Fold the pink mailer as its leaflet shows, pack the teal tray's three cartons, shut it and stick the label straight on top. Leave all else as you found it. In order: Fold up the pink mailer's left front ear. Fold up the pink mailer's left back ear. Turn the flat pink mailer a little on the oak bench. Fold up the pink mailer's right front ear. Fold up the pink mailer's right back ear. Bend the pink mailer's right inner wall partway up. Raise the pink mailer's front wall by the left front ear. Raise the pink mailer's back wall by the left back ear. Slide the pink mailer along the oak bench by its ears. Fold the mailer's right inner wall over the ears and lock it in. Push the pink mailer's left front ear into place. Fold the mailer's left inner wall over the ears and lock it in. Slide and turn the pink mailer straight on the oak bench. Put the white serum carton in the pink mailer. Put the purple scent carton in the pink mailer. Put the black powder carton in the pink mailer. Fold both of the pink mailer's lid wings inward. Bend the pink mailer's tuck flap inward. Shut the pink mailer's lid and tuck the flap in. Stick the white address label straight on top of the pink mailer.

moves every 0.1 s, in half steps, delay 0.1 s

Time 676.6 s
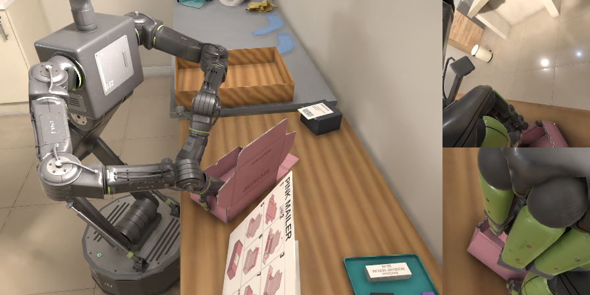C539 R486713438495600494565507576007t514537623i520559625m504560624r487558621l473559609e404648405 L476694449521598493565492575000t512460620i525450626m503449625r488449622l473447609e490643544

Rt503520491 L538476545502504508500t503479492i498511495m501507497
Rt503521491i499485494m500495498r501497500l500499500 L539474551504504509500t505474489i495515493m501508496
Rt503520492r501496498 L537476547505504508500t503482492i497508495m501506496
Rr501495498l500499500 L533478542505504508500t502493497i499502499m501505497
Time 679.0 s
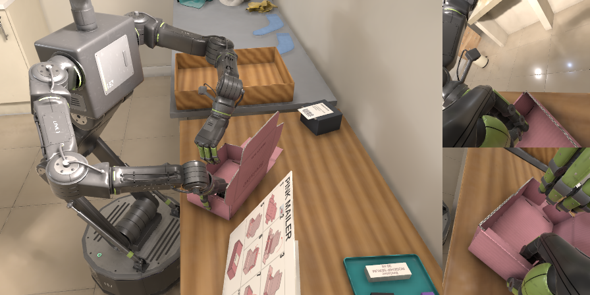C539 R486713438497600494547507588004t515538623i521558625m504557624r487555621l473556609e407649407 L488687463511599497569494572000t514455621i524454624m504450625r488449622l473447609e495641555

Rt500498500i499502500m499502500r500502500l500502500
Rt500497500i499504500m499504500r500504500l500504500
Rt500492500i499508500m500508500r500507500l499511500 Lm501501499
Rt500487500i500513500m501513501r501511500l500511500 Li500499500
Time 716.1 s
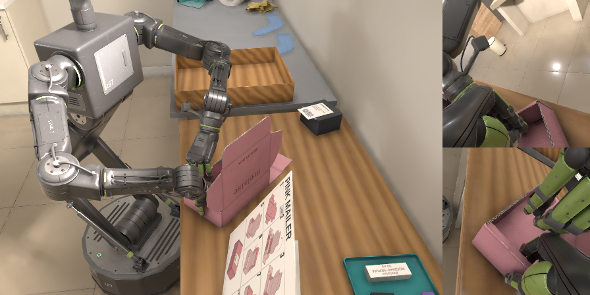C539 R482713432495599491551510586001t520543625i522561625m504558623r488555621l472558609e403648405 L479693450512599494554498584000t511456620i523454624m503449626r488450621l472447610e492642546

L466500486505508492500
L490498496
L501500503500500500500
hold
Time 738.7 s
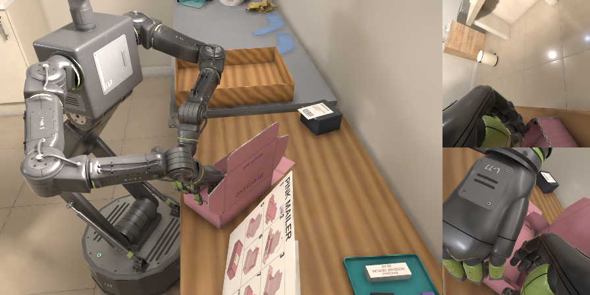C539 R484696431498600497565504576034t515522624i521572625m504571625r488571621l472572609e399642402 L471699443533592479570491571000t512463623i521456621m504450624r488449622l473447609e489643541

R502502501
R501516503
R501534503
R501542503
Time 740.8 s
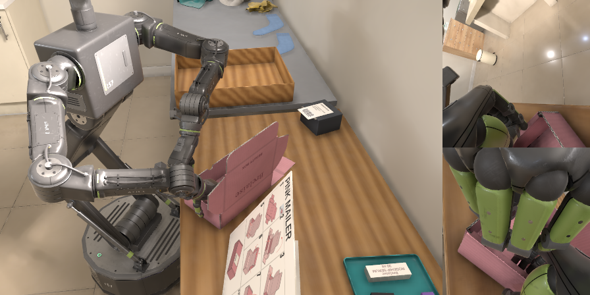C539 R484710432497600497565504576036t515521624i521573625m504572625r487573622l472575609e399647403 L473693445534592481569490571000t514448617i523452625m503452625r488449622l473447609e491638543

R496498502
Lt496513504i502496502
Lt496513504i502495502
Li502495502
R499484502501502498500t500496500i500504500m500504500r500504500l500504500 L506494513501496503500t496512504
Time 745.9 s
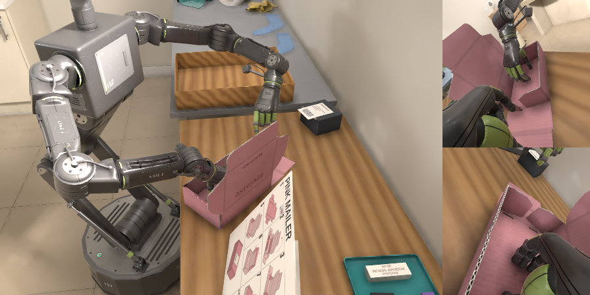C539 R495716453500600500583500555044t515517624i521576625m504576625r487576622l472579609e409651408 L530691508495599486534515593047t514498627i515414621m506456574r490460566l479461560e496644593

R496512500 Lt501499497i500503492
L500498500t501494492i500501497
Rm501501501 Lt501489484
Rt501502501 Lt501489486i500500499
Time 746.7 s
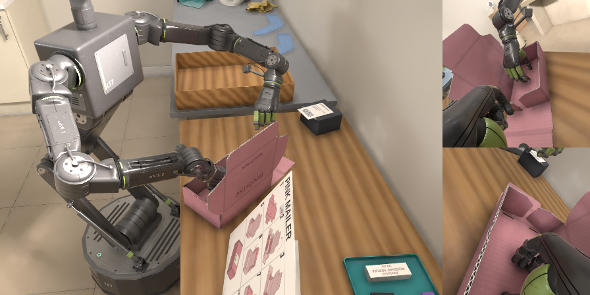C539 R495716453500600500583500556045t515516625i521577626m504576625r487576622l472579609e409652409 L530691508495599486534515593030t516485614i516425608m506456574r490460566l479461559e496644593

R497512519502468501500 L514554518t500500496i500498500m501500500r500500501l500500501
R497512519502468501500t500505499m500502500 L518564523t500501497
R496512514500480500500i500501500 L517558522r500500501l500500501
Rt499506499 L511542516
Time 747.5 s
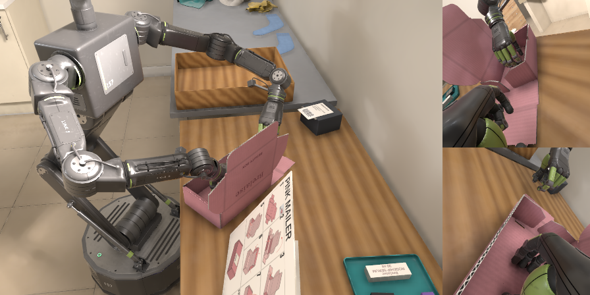C539 R496716457500600500568500573045t515516624i521575625m504577625r487576622l472579609e413653411 L534708514495599486534515593030t516484607i516422608m507456574r490460566l478461560e494652590

Rt500506500
Rt500507500
Ri501504500 L502498501
Rt501507499
hold
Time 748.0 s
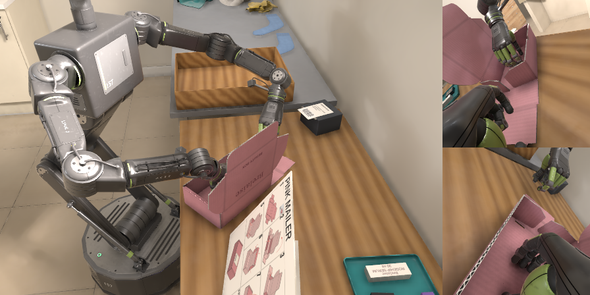C539 R496716457500600500568500573045t514516625i521577625m504577625r487576622l472579609e413653411 L535708514495599487534514593029t516483607i516422608m507456574r490460566l478461560e494652590

hold
Rt501506499 L492482490505514503500
Ri500501501m500501501 L482464477513526506500
L471454460515530507500e518462433
Rt501503500 L463458453515528507500
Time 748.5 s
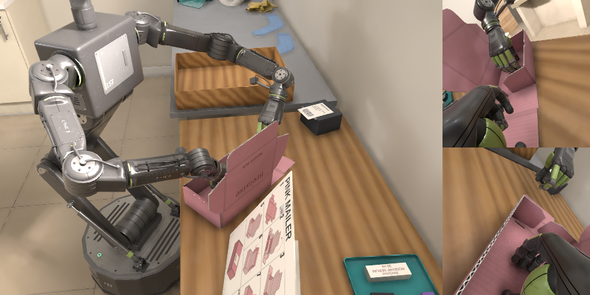C539 R496716457500600500568499573041t515520624i522577625m504576625r487576622l472579609e413653411 L533705512492599491543511590029t516483607i516422608m507456574r490460566l478461560e496650585

Rt500501500 L454472442508518505500
Rt500499500i499502500m501503500 L443486433503508502500
Rt500498501 L436496429
Rt500497501 L440502434
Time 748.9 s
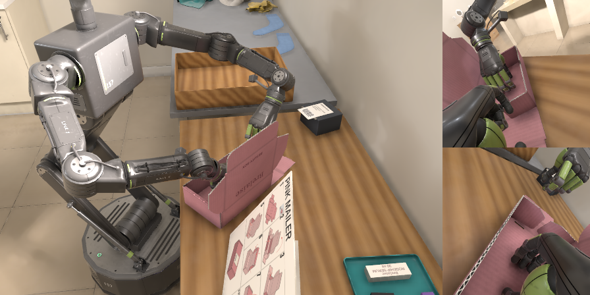C539 R496716457501600501568499573039t515522624i522576626m504576625r487576622l472579609e413653411 L523699500487599500555507583029t516483607i516422608m507456574r490460566l478461560e497646574

L453522447e496510472
Rt501496501 L469542466500500500500
Rt501495501 L484556485
Rt501494501m499500500 L491560499
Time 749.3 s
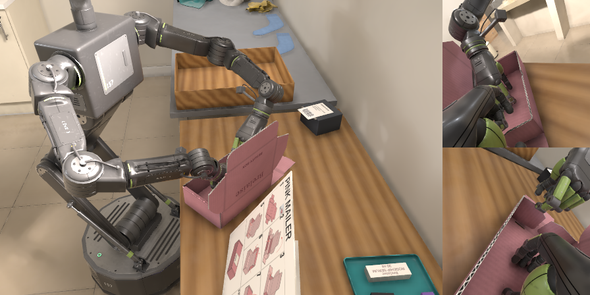C539 R496716457500600501568499573040t515522624i521576625m505578625r487576622l472579609e413653411 L513704488488599500555507583029t516483607i516422608m507456574r490460566l478461560e496648569

Rt501493501 L493550507
Rt500493501m499499500 L487534513
Rt500492501 L484518518m499500502
Rt500491501 L477514521500498500500m499500503
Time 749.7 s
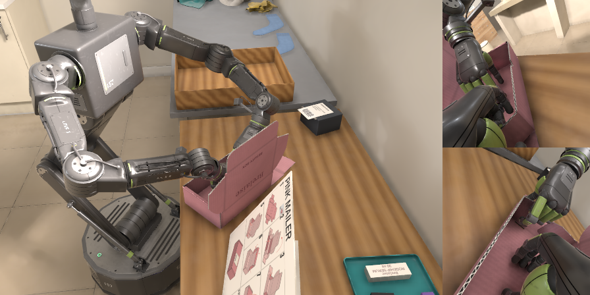C539 R496716457500600501568499574041t515521624i521576625m504578625r487576622l472579609e413653411 L511714488488599500555507583029t516483607i516422608m507456570r490460566l478461560e494654568

L472512518502490501500
Rt500490501i500501500 L467510515502482501500m500499506
L464508513502478501500e500502549
R492512497t500490500e498500499 L462508512502478501500m500499508e499498547
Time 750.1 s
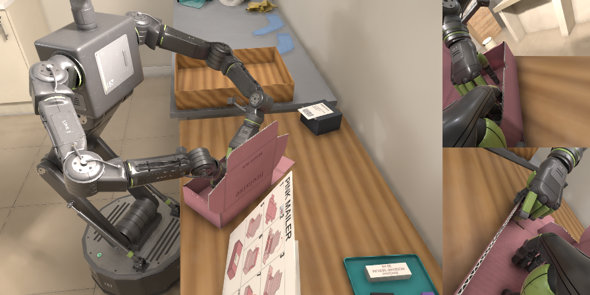C539 R496716457500600500568500573042t515519624i521577625m504577625r487576622l472579609e414653411 L507714491488599499549507587029t516483607i516422608m506456568r490460566l478461560e494655577

L461510509502478501500i500501500m500499508
L465508506502478501500m500498509
Rt499504500i500499500 L485502498501486503500m501499509
Rt500513499i500496500m500498500 L506488490i500502499m501499509
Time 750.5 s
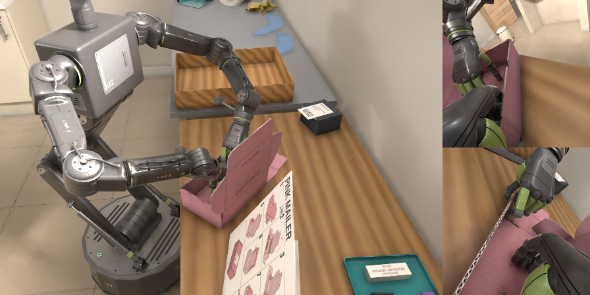C539 R496716457500600501568500574049t516512624i521576625m504576625r487576622l472579609e414652411 L501714493488599497533507594029t516483607i516421608m506456569r490460566l478461560e494654586

Rt500522497i500492499m501496499 L511462490m500499510
Rt501525496i500489498m501495499 L512438496m500499509
Rt500517497i499492499 L524430508498500496500m500501500
Rt500501500i499497500m499500500 L537438523496500495500i500499500m500501495e506470520
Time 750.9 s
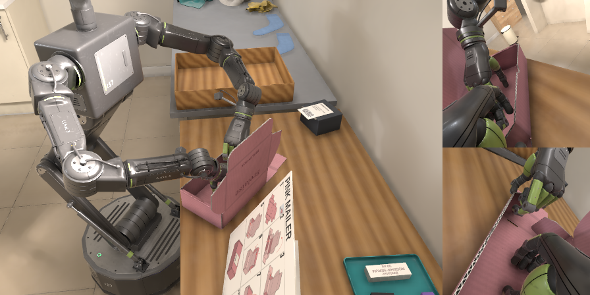C539 R496716457500600501568499573028t516529622i521573625m504573624r487576622l472579609e413653411 L503707491487599497531507595029t516483607i516423607m506455580r490460566l478461560e495651585

Rt498483503i500507501m499505501 L556460538492500495500m500501494e502480527
Rt499483503i500509501m500505501 L572484548490500494500
Rt499486502i500509501 L577502553491498492500
Rt499487502i500508501m500503501 L575514554493498493500m500500499
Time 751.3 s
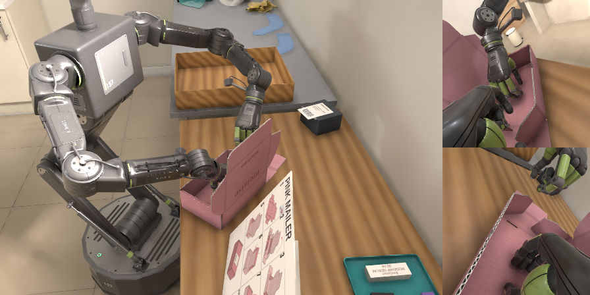C539 R496716457501600501568499573031t516527623i521573625m504575625r487576622l472579609e413653411 L515698498492599491531511594029t516483607i516422607m506456575r490460566l478461560e496647591

Rt499487502m500502501 L562532551493500496500
Rt499487501 L552546549
Rt499487501 L535546538
Ri501501501 L523536527
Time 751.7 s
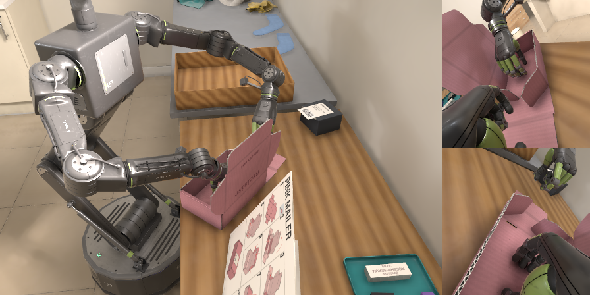C539 R496716457500600501568499573042t515520624i521580626m504576625r487576622l472579609e413652411 L530705510495599486531515594029t516483607i516422607m506456574r490460566l478461560e494651593

Rt499490501i501500501 L510518514
hold
Ri500499500 L498498499
Rt499495500
Rt499497500i500498500m500499500 L495496497
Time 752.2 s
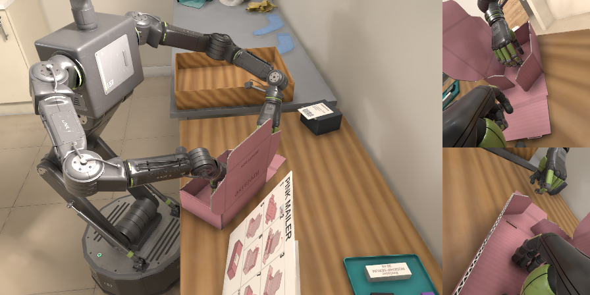C539 R496716457501600501568499573050t515513625i521579626m504577626r487576622l472579609e414652411 L533710514495599487531514594029t516483607i516422607m506456574r490460566l478461560e493653592

Rt499498500 L480482483498502496500e503490507
Rt499500499i500497499 L462468467496506495500e504486509
Rt499501500i500497499 L446456454496508495500e503486507
Rt500502500i500496499m500500499 L437452446493508496500e504488500
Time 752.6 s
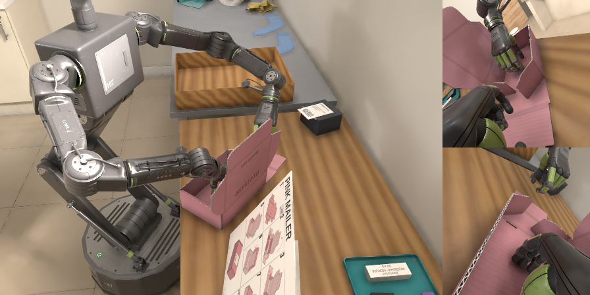C539 R496716457501600501568499573051t515512625i521579626m504577626r487576622l472579609e413652411 L529706510497599485533515593029t516483607i516422607m506456574r490460566l478461560e494651594

Rt500503500 L435458442496508500500
Rt500503500i500500501 L433472441499508502500
Rt500503500i500501500 L439490443501506506500
Rt500504500 L448510451502502508500
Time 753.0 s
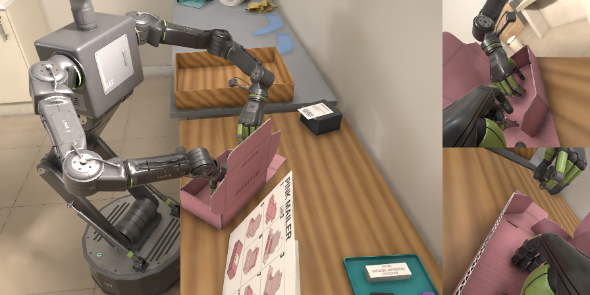C539 R496716457500600500568500573047t514514624i521576625m504576625r487576622l472579609e414652411 L515698497497598483539517590029t516483607i516422607m506456574r490460566l478461560e495649592

Rt500505500m500500501 L467532470
L489548488501500503500
Rt500505500 L506542487
L509528475e501508465
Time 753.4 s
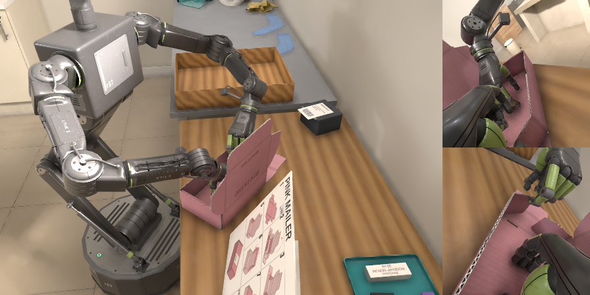C539 R496716457500600500568500573047t515515624i521577625m504576625r487576622l472579609e414652411 L508704490493598484539518590029t516483607i516422607m506456574r490460566l478461560e494653587

Rt500506500i500500501 L506510464
L500500455
Rt501507500 L491496454
Rt501507500 L488498459499500497500
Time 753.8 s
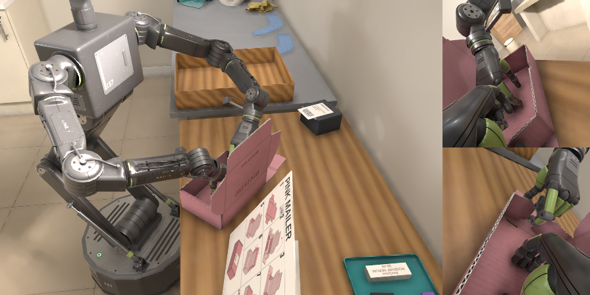C539 R496716457500600500568500573046t515515625i521576626m504576625r487576622l472579609e413652411 L509708483492598484540518590029t516483607i516422607m506456574r490460566l478461560e494655578

L505500477495498490500
L526500493492496483500t500501500
Ri499499500 L540500500491496477500
L546500494491496477500
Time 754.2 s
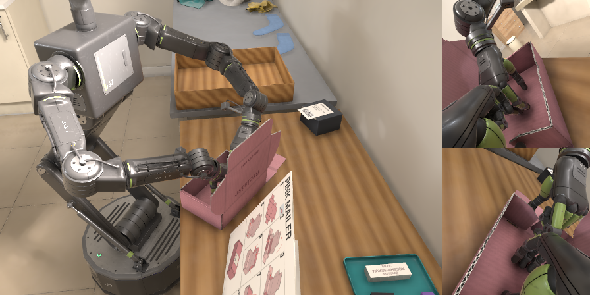C539 R496716457500600501568499573044t515518625i521577626m504576626r487576622l472579609e413652411 L511708477499598481539518590029t516483607i516422607m506456574r490460566l478461560e494655575

Rt500505499i499499499 L546500484491496480500
L534498472492496483500
Rt501505499 L509498468496498488500e501494477
L488496471
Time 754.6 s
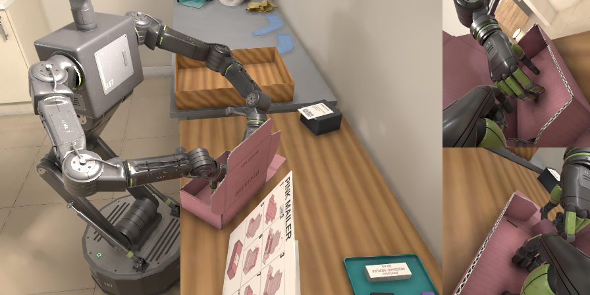C539 R496716457500600500568500573043t515517624i520576625m504576625r487576622l472579609e413652411 L521708473514596475540518590029t516484607i516422607m506456574r490460566l478461560e494656572

L491486492500500500500
Ri501501501m499500500 L501474517501500503500
Rt501504500 L507450530503500507500
L510438537504502512500
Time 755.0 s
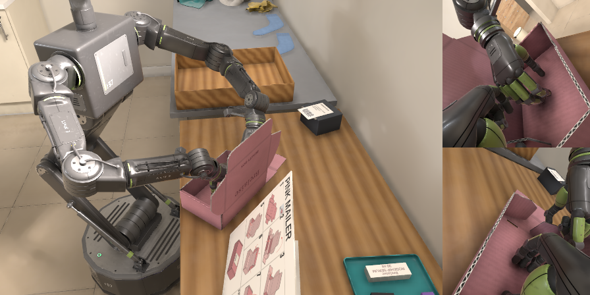C539 R496716457500600500568500574043t515518624i520576625m504577625r487576622l472579609e413652411 L520705471516595475540517590030t516484607i516422607m506456574r490460566l478461560e494654572

L525456558508502517500
Rt500503500m501500500 L540484582512500519500e506482528
L549500595512500519500e504486528
Ri500502500 L550508593511500516500
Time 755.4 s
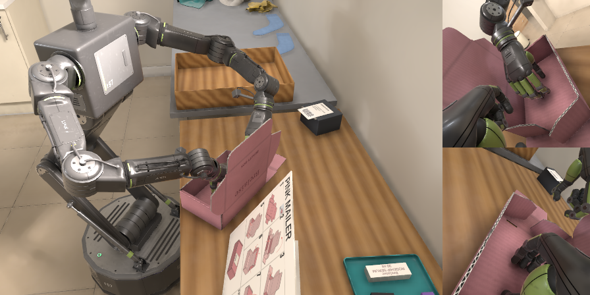C539 R496716457500600501568499573042t515519624i521575626m504576625r487576622l472579609e413652411 L525697483505598480538516591030t516484607i516422607m506456574r490460566l478461560e496648578

L548528585509500513500
Rt500502500 L542548572506500509500
L532554551
L522546533
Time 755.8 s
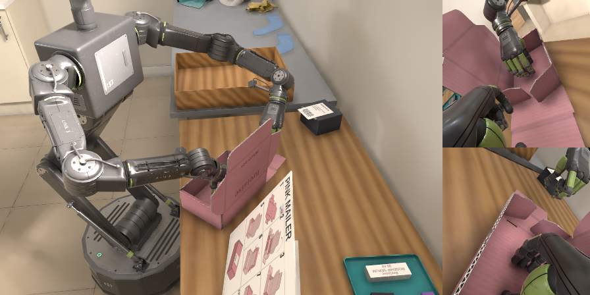C539 R496716457500600500568500573042t515518624i521575625m504576625r487576622l472579609e413652411 L535703502495599486537514592030t516484607i516422607m506456574r490460566l478461560e496650580

Ri500503500 L511526516
hold
hold
Rt499501500
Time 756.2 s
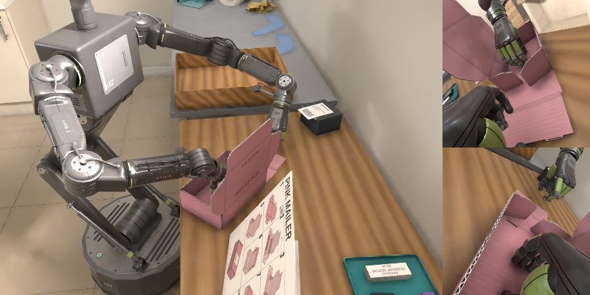C539 R496716457500600500568500573043t515518624i521576625m504576625r487576622l472579609e413652411 L538710507495599487537514592030t516484607i516422607m506456574r490460566l478461560e495652579

R494510501501502498500t500506500i500497500m500495500r500495500l500493500 L496498500t501495500i501505501
R496506495506508494500t500505500i500496500 L474496493497500501500
R496500488509516489500m500495500r500494500l500494500 L449492487496502502500i501505500
R497494486511520486500t500505500i500496500m500495500r500494500l500494500 L434490485496502502500t500497500i500505500e496502545
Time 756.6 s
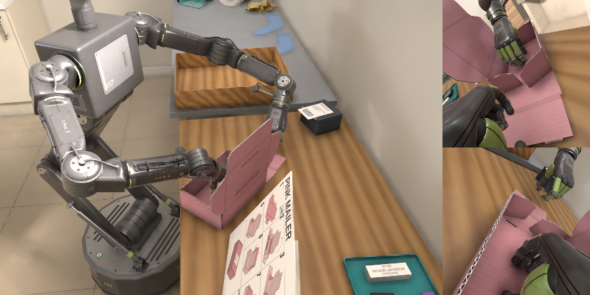C539 R496716456501600502570498572039t515519624i521574625m504573625r487573622l472574609e412652410 L536710506494599486537515592024t516480607i517426608m506456574r490460566l478461560e495653581

R497490486514520485500t499504500i500496500m500495500r500494500l500495500 L430488484496502502500i500505500
R498486485515520484500t499504500i500496500m500495500r500494500l500495500 L428488483494502501500t500498500i500505500
R499484487512518484500t499504500i500496500m500495500r500494500l500495500 L431490482494502501500i501505500
R499488494506512490500t500504500i500496500m500495500r500494500l500495500 L434490485496504502500t501497500i501505500
